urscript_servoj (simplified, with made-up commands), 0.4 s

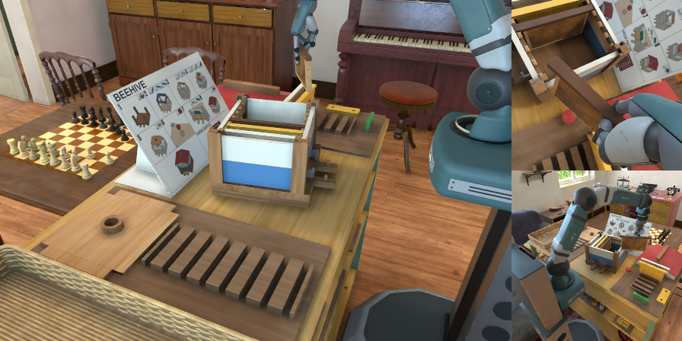R joints 20 25 82 73 -50, 519 -188 305, -52 -30 -80, 69 40 -60, 0, tips 25 77 97, 22 119 118, 5 40 64. Torso joints 634. Base. Camera 192 964 611, 35 -77 -53, -91 -42 0
servoj([0.3556, 0.4443, 1.4245, 1.2759, -0.8753])
rq_move(255)
set_thumb([0.025, 0.077, 0.097])
set_index([0.022, 0.119, 0.118])
set_middle([0.005, 0.040, 0.064])
set_torso([0.634])
set_base([0.000, 0.000, 0.0000])

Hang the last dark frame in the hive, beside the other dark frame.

servoj([0.3408, 0.4480, 1.4137, 1.2833, -0.9984])
set_thumb([0.025, 0.081, 0.091])
set_index([0.022, 0.116, 0.120])
set_middle([0.005, 0.040, 0.063])
set_base([0.000, 0.000, 0.0001])
